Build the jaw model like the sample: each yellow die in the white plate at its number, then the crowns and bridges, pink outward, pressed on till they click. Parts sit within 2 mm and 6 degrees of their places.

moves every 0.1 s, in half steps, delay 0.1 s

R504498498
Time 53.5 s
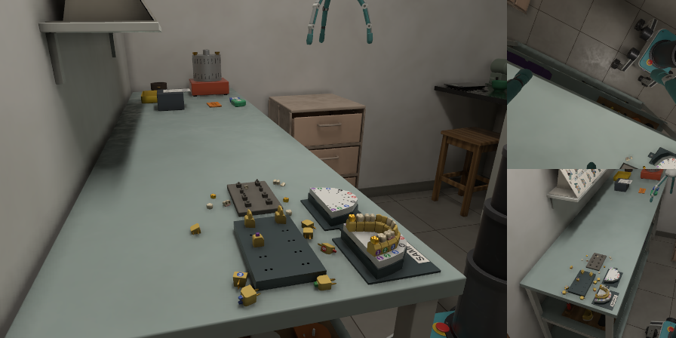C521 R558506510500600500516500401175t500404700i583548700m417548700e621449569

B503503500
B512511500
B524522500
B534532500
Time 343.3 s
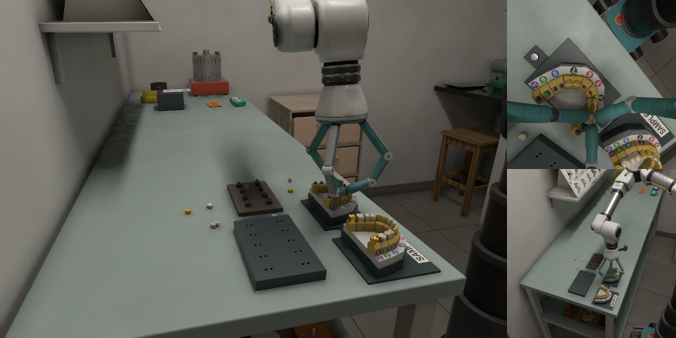C521 R540571385507599489550487414009t500489667i510505667m491506667e524456470

Rt500497500i503502501m497502501
Rt500496500i503502500m497502500
hold
Ri501501500m498501500
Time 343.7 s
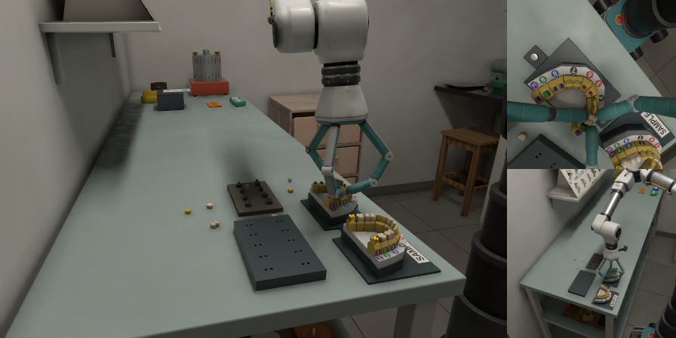C521 R540571385507599489550487414016t500486667i513507667m488507667e524456470

Rt500499501
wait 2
R504494498
R504488498
R504480498
R501476498500496500500
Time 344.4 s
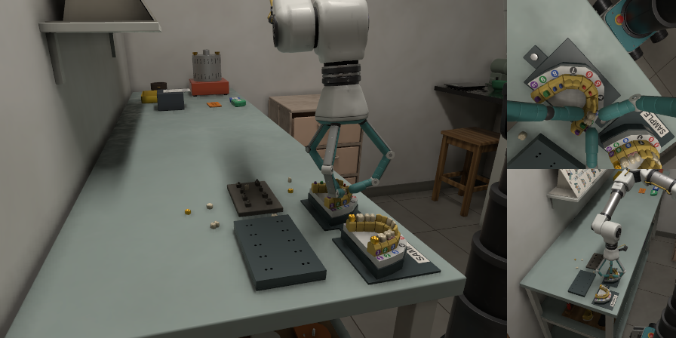C521 R540571385507599489550487414020t500483668i514508667m486508667e524456470

R489474499499478502500
R477476496499456506500
R460480493499428511500
R448484494498406512500
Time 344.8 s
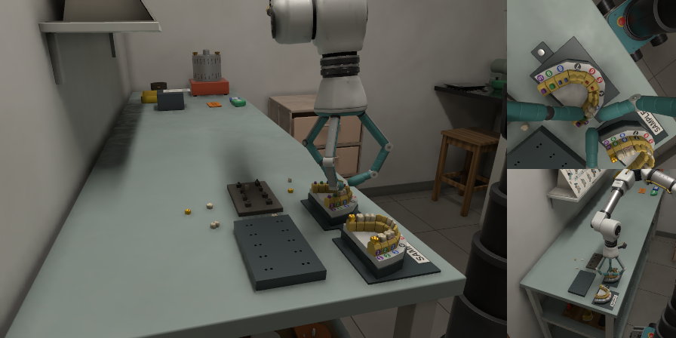C521 R539567385507599489557487419020t500483668i514508667m486508667e524454471

R439488493498390512500e500506504
R437492494498382512500e499510502
R433494492498378512500e498508496
R434496490498376512500
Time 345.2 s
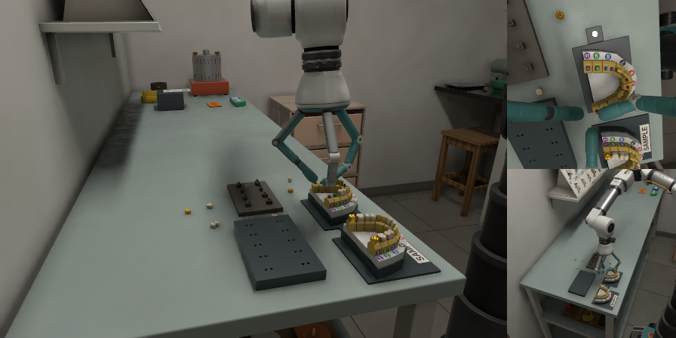C521 R530565384506599491591491459020t500483668i514508667m486508667e524455471

R434498490498376512500
R433500492498376512500
R433500492498376512500
R433502492500376512500
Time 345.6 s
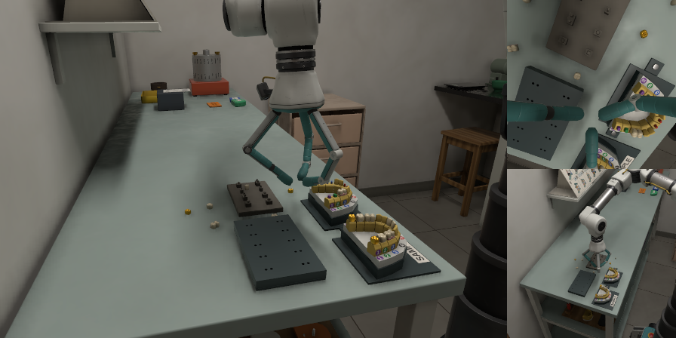C521 R519565383505600493597497523020t500483668i514508667m486508667e523458469

R433504492500376512500e494520483
R433506492501374510500e495518481
R433506492500374509500e496518484
R433506492500374509500
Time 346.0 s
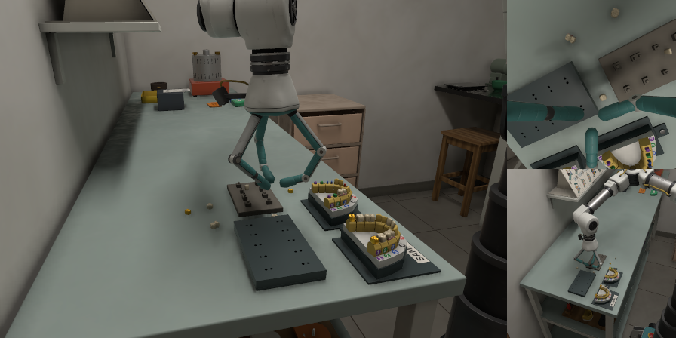C521 R509566382503600496564501577020t500483668i514508667m486508667e523461467

R435510493501376507500
R435514493501376507500
R433518492503376506500
R435522493503376506500
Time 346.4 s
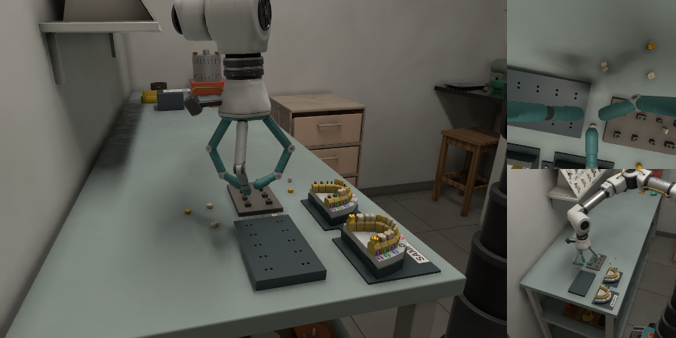C521 R498568382502600497503503600020t500483668i514508667m486508667e522464463

R440526491503388506500
R448530494502402504500
R464534495502426504500
R474534497502448501500
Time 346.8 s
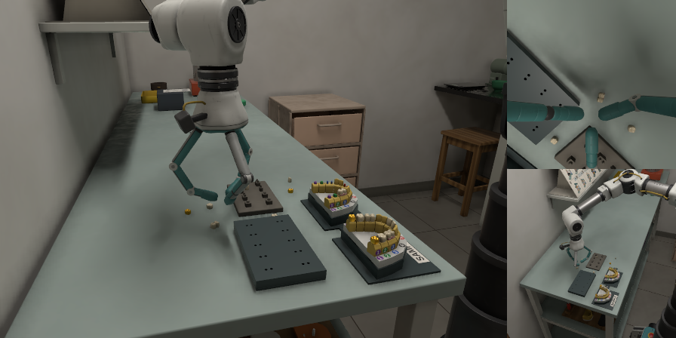C521 R488572381500600500445501584020t500483668i514508667m486508667e521469458

R488524498501470503500
hold
R498504499
R501500498500498500500
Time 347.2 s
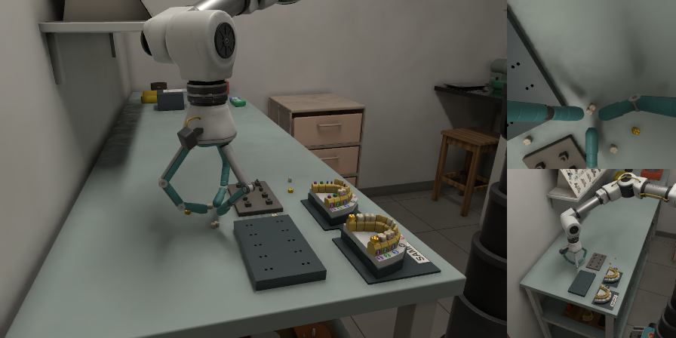C521 R485576380500600500428500569020t500483668i514508667m486508667e521472456

hold
hold
hold
R503514499
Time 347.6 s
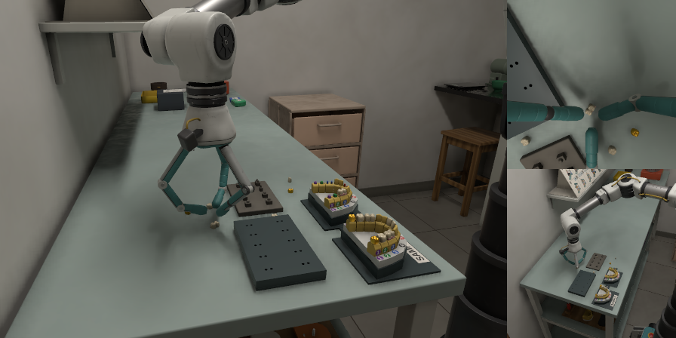C521 R484576380500600500427500569020t500483668i514508667m486508667e521473456

R502528501
R502536501
R502530501e499514490
R503522499
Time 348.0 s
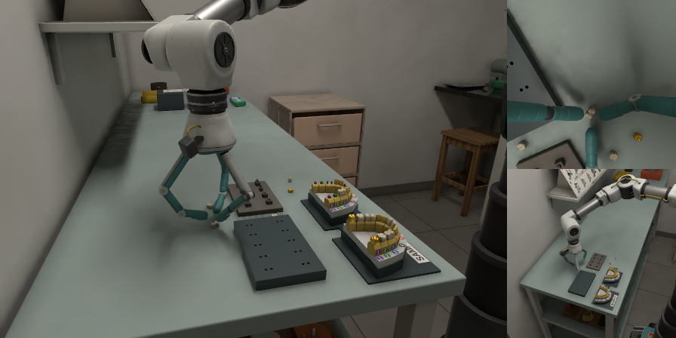C521 R484580381500600500427500569020t500483668i514508667m486508667e521475455

R503514499
R502508497
hold
R503502499
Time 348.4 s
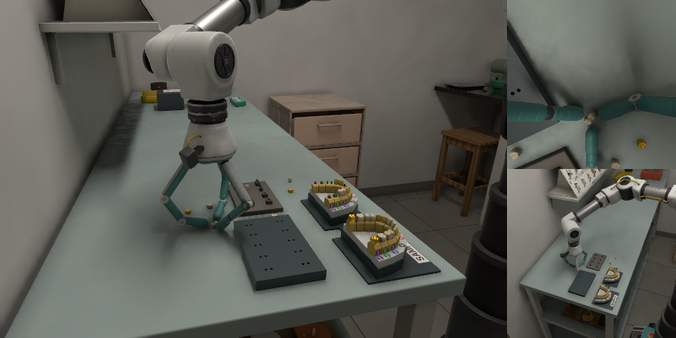C521 R484583381500600500427500569020t500483668i514508667m486508667e521475454

R503500499
hold
hold
Rt500503500i498499501m502499501
Rt500505500i496498501m504498501
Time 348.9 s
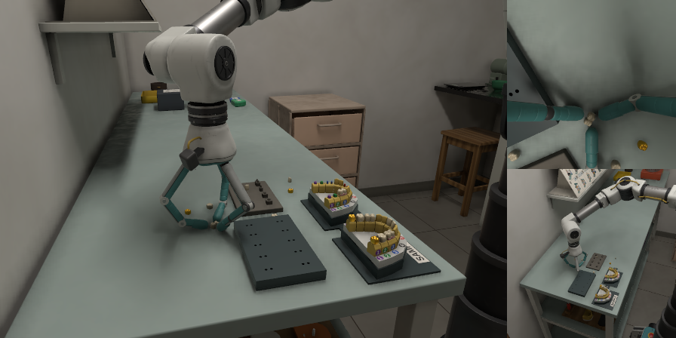C521 R484583381500600500427500569020t500483668i514508667m486508667e521476454

Rt500505500i496498500m504497500
Rt500505500i495497500m504497500
Rt500505500i495497500m504497500
Rt500502499i498499499m502499499
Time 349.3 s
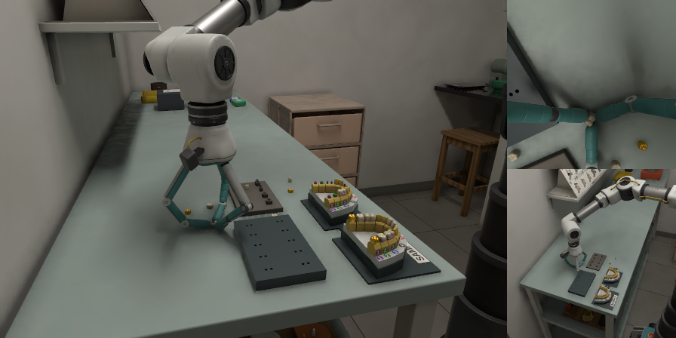C521 R484583381500600500427500569010t500489668i510506668m490506668e521476454

Rt500504497i495497496m505497496
Rt500504496
Rt500503497
hold
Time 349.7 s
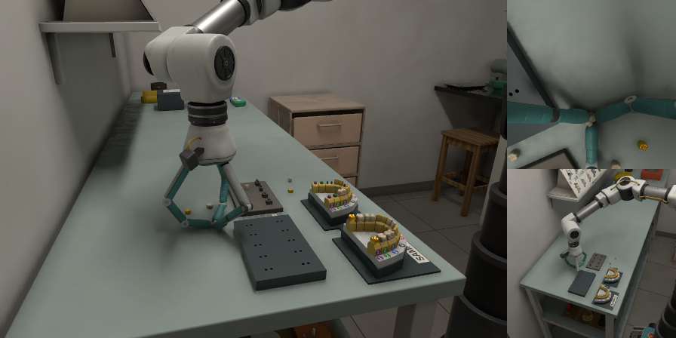C521 R484583381500600500427500569010t500490667i510506668m490506668e521476454

hold
R503492499
R503488499
R503480499
R503476499
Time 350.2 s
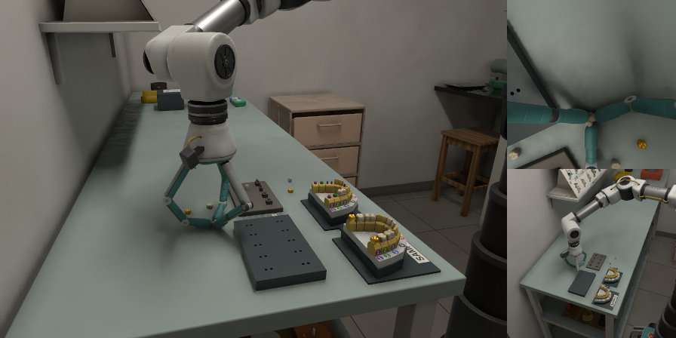C521 R484583381500600500427500569010t500490666i510506668m490506668e521475455

R501468498
R501466498
R501472498
Rt500502500m506498497
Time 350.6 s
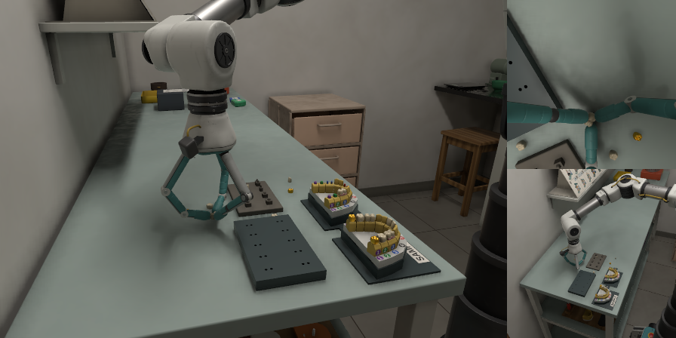C521 R484579381500600500427500569010t500490666i510506668m490506668e521473455

hold
hold
R504496498
hold
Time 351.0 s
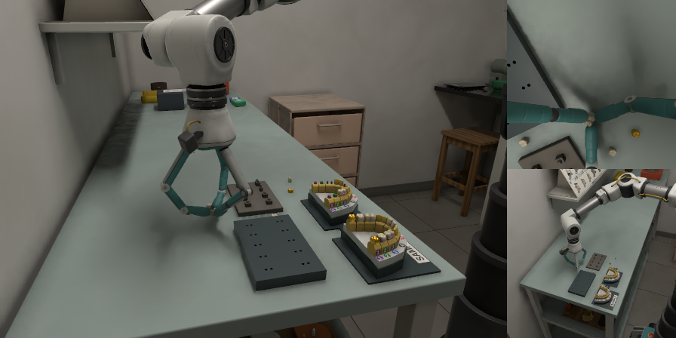C521 R484577381500600500427500569010t500489667i510505668m490506668e521472456

R504494498
R509482500500504500500
R519468504500508500500
R541456512502520501500
R566450522504532500500
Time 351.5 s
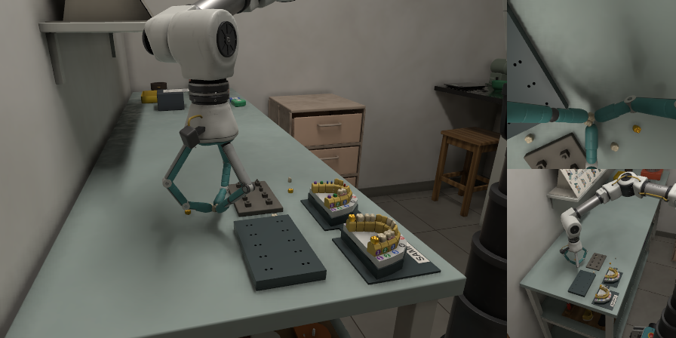C521 R486575381500600500429500570010t500489667i510505668m490506668e521471457

R597452532506546501500
R620458541507558499500
R637468546508566502500
R645476548508572502500
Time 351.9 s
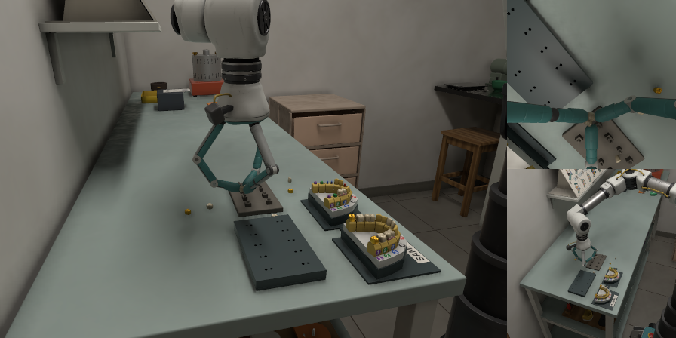C521 R500568386499600503448497585010t500489667i510505668m490506668e522464463

R647484549510574503500
R645492548508574502500e511466529
R632498543508566502500e508476523
R616504539508558502500e505484512
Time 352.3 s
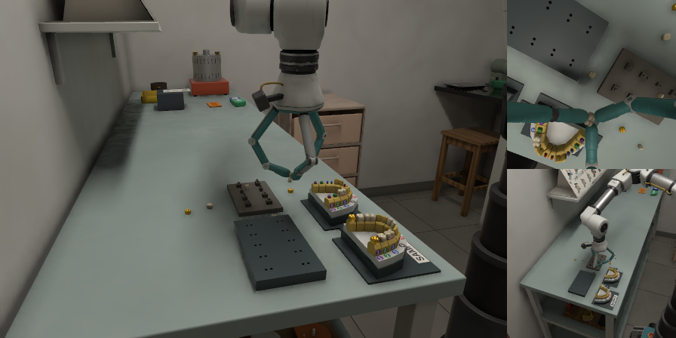C521 R521566394499600507483493598010t500489667i510505668m490506668e523459470

R590508528506544501500
R566514522504532500500
R540512511503520499500
hold
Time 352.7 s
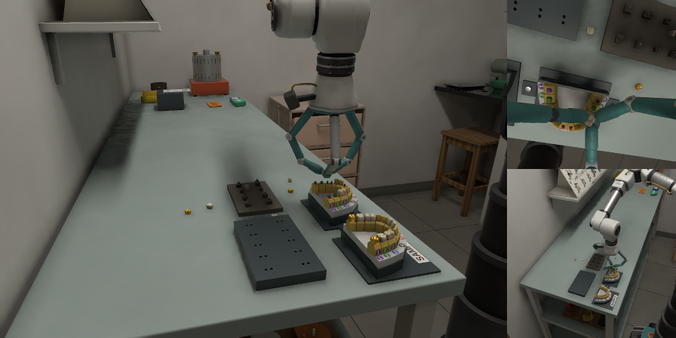C521 R535567399500600510506490599010t500489667i510505668m490506668e524457471

hold
Ri494498496
hold
hold
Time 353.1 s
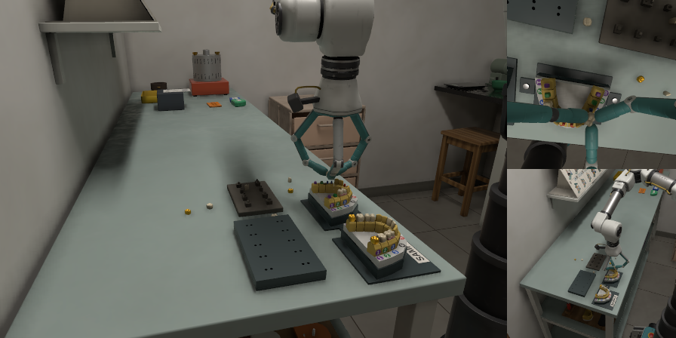C521 R537568400501599510510490599010t500489667i510506668m490506668e524457471

R503502499
R503508499
R503510499
R501510498
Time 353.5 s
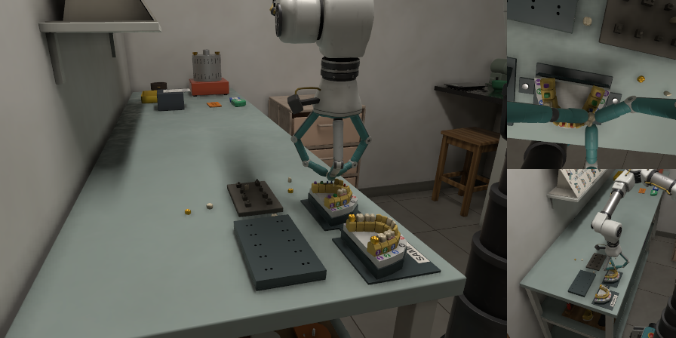C521 R537569400501599510509490599010t500489667i510506667m490506668e524458471

R501508498
R501506498
R503506499497500501500
R503504499
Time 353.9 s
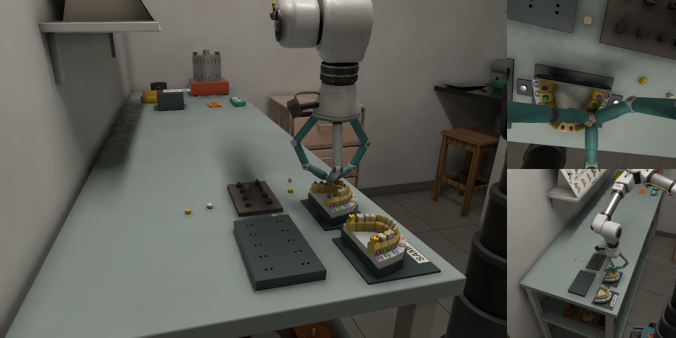C521 R537570400501599510509490599010t500489667i510506667m490506668e524459471

hold
hold
hold
Rt500502499i496499497m505498497
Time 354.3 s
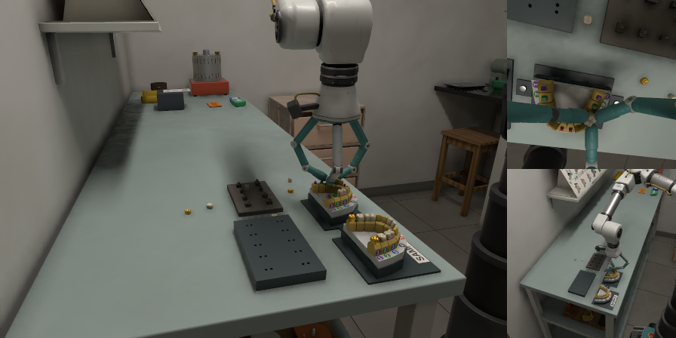C521 R537571400501600509510491599010t500489667i510506667m490506668e524459471

Rt500501500i499499499m502499499
Rt500499500i501500500m499500500
Rt500498500i501500500m499501500
Rt500498500i502501500m498501500
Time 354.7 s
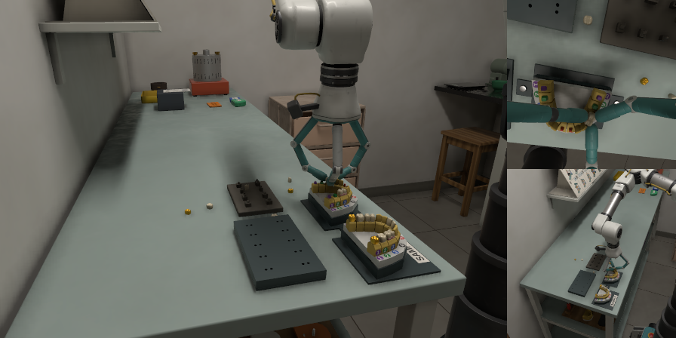C521 R537571400500600509510491599011t500488668i510506667m490506668e524459471

Rt500497500i502502500m497501500
Rt500497500i503502500m497502500
Rm498501500
hold
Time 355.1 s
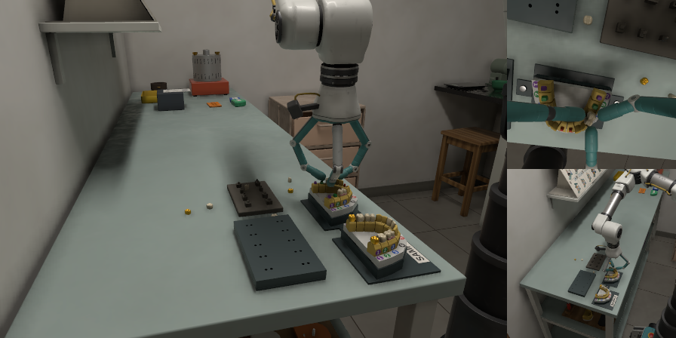C521 R537571400500600509510491599019t500484668i513508667m486508668e524459471

hold
R501494498
R503488499
R503480499
R501476498502502501500
R492472493499518502500
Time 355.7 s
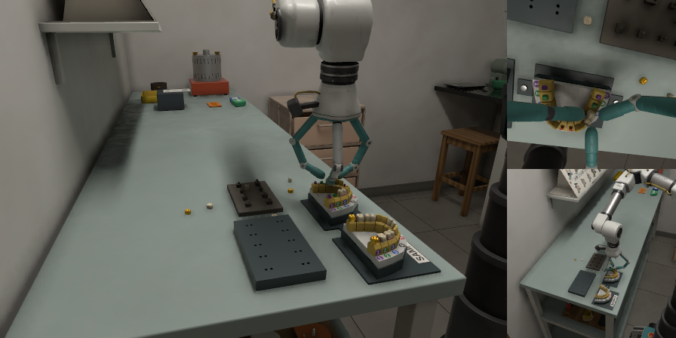C521 R537570400500600509509491599019t500484668i514508667m486508668e524459472

R482472487498538503500
R467478481495562504500e504490509
R457486478494580506500
R449496476493594508500
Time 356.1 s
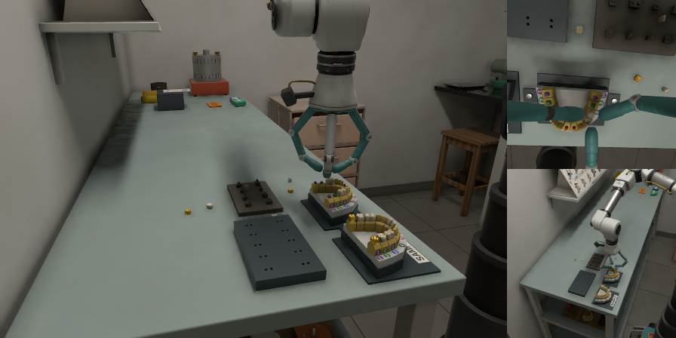C521 R534566398500600508525492597019t500484668i514508667m486508668e524457472

R446504474493602508500
R443514475493606505500
R445522476493604505500
R449532476494596503500e496526495
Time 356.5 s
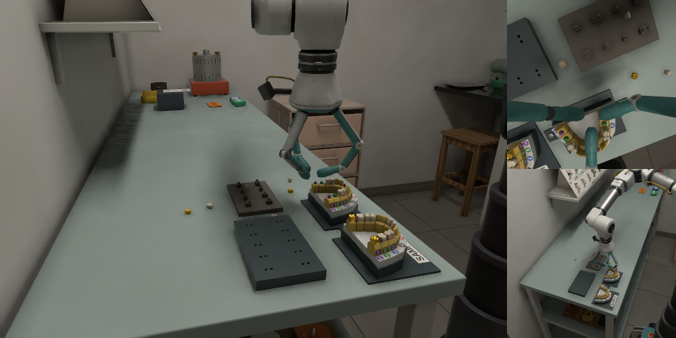C521 R526566395500600504569497572019t500484668i514508667m486508668e524458472

R459540479494580503500
R472546484496558502500
R483544490496538502500
R491532495
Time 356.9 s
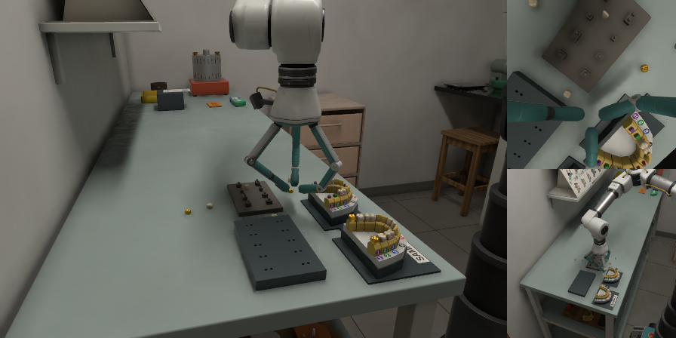C521 R519572391500600501594499534019t500484668i514508667m486508668e523462471

hold
hold
hold
hold
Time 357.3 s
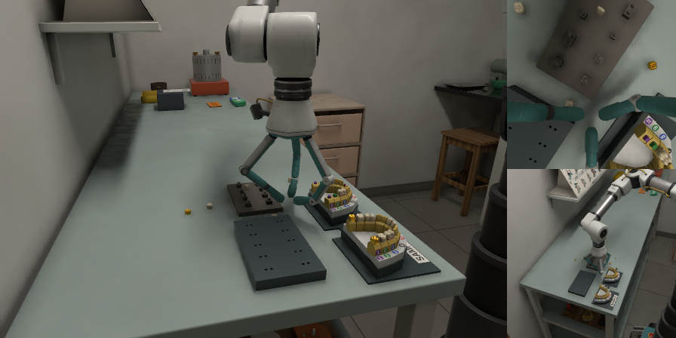C521 R517576391500600500597500526019t500484668i514508667m486508668e523465470

R503484499
R503466499
R504442498
R505424499501500498500
R510414499502502497500
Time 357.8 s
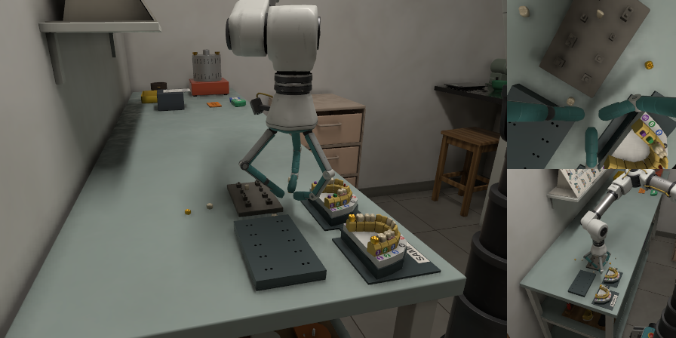C521 R517573391500600500597500526019t500484668i514508667m486508668e523463471

R514414499502502492500
R517438498503502490500
R519466499503500490500
R514488499502500492500
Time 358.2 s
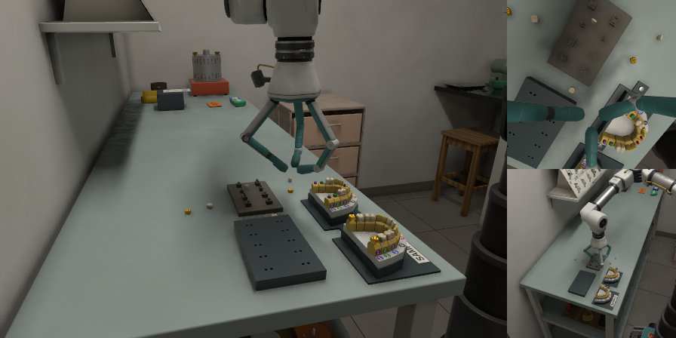C521 R519561391502600501597498525019t500484668i514508667m486508668e525457473

Re500500500
hold
hold
hold
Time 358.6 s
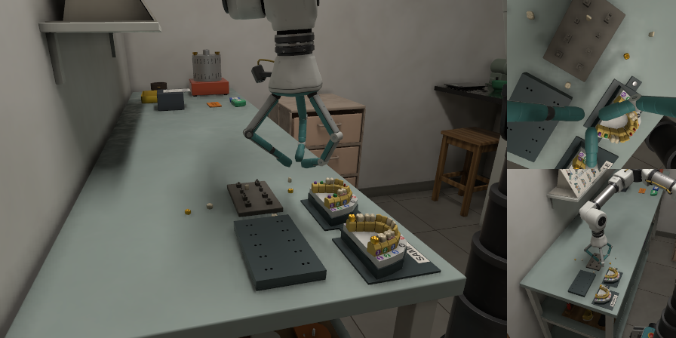C521 R521559391506600502597494525019t500484668i514508667m486508668e525457473

hold
Rt500499500
Rt500490510i508504510m492505510
Rt500465527i529516527m472516527
Rt500439530i553530531m447531531
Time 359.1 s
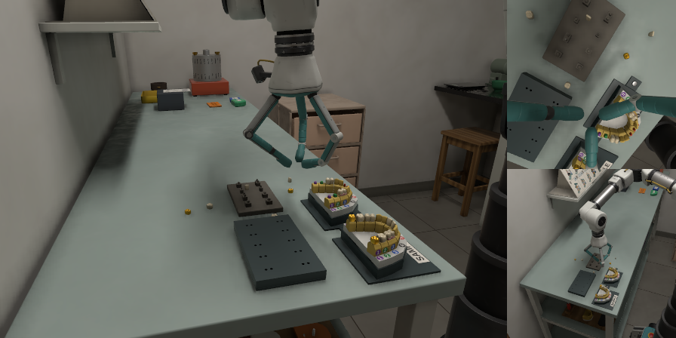C521 R521559391506600502597494525024t500481670i515509670m484509670e525457473

Rt500440519i558533519m442533519
hold
Rt500481499i517510499m483510498
hold
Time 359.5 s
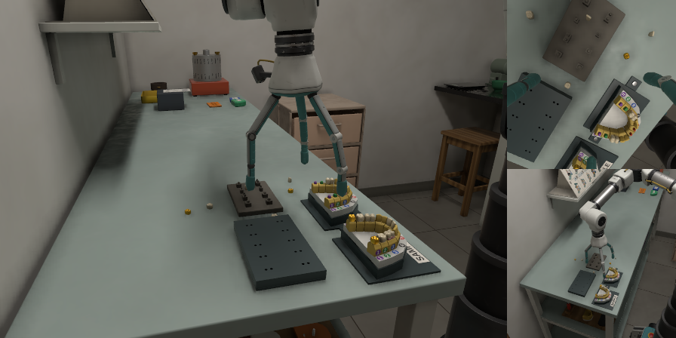C521 R521559391506600502597494525169t500412701i580546700m420546701e524457473

hold
R512494500500502496500
R523492499504502489500
R538498501505502480500
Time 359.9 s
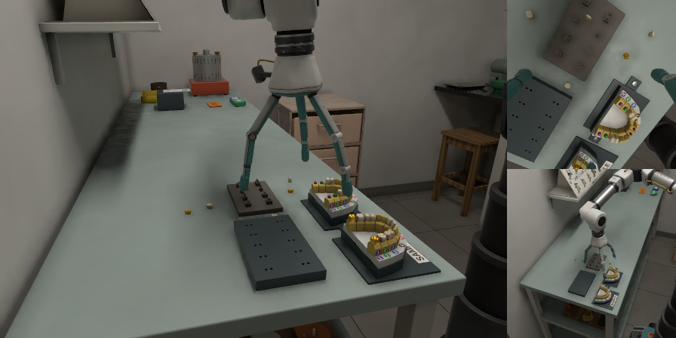C521 R521559391506600502597494525175t500403699i584548700m416548699e524457473

R547510502508504474500
R543520501507502476500
R532526500505502482500
R519520499
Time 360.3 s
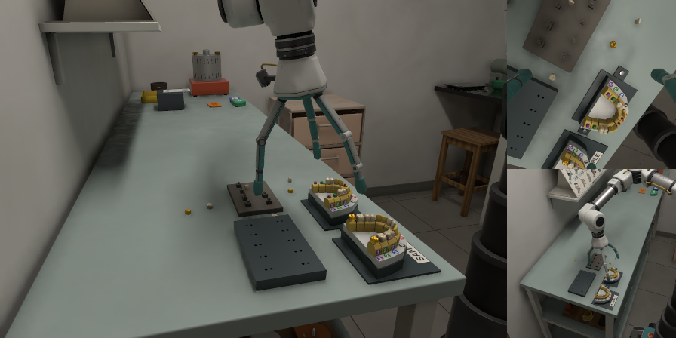C521 R527560391517598504596482523175t500403699i584548700m416549699e524459472

R510512499
hold
hold
hold
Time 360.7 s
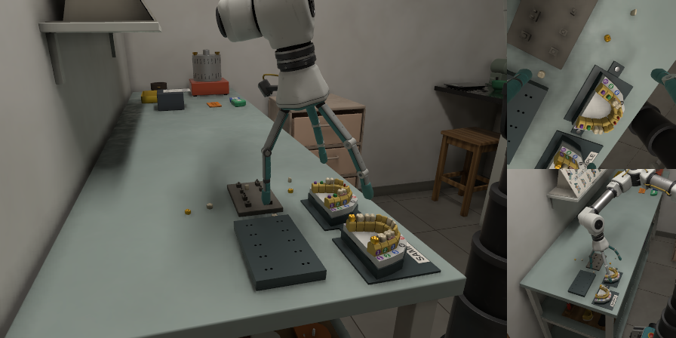C521 R530563392522597506595478522175t500403699i584548700m416549699e523462471

R509508500
R515518502
R517524503
R512524500
R505518499
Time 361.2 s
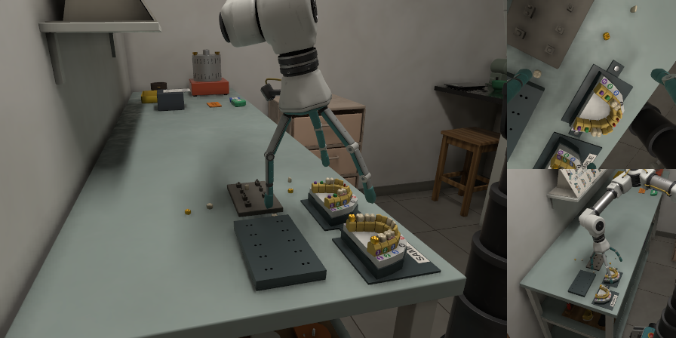C521 R531565392522597506595478522175t500403699i584548700m416549699e523463471

R504514498
R503510499
R505510499
R509506500
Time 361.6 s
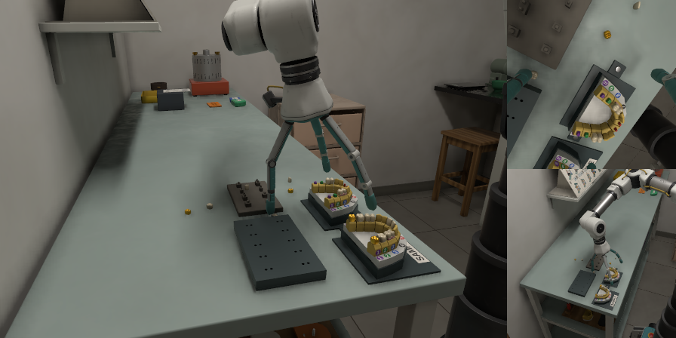C521 R532568392522597506595478522175t500403699i584548700m416549699e523465470

R515502502
R521500503
R525500505
R528500504
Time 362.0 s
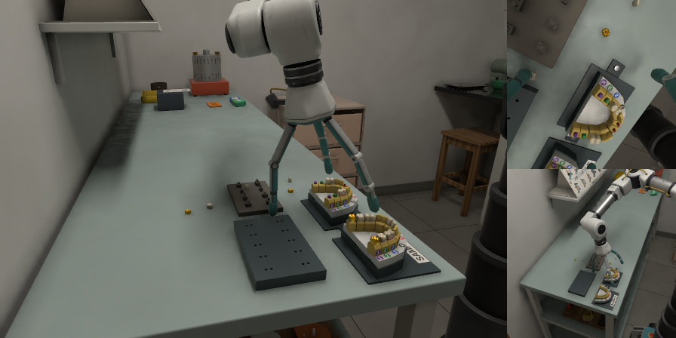C521 R533569392521598505595478522175t500403699i584548700m416549699e523465471

R528500504
R526498503t500501501e501496505
R526498503e501494505
Rt500502501
